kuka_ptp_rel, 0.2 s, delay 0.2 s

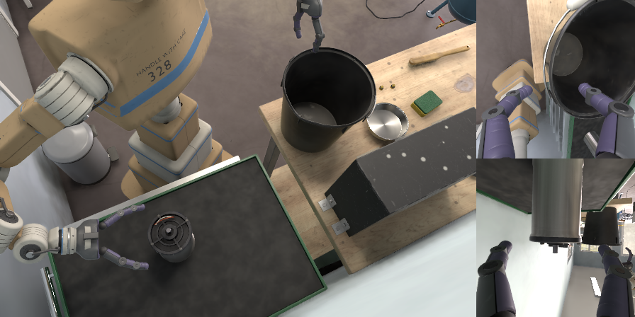R joints -46 42 65 119 -67 29 -45, 278 -418 174, 70 61 -37, -65 76 1, 126, tips 0 -74 146, 0 73 147. L joints 144 55 -123 130 -67 18 -47, 354 297 244, 27 -16 -95, 82 -48 31, 69, tips 0 43 146, 0 -43 146. Torso joints 643. Camera 532 -463 1089, -16 36 -92, 85 53 5

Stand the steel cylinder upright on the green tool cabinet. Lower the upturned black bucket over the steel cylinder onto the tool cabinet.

R: PTP_REL {A1 3.76, A2 -0.51, A3 -8.66, A4 -1.76, A5 3.06, A6 -4.41, A7 -3.26}
R: GRIP(96.5)
R: SET_thumb({thumb_x 0.0, thumb_y 2.6, thumb_z 0.1})
R: SET_index({index_x 0.0, index_y -0.7, index_z -0.9})
L: PTP_REL {A1 -5.62, A2 0.13, A3 -0.48, A4 0.39, A5 2.04, A6 -5.74, A7 -0.45}
L: GRIP(31.9)
L: SET_thumb({thumb_x 0.0, thumb_y -4.1, thumb_z 0.1})
L: SET_index({index_x 0.0, index_y 5.7, index_z -0.4})
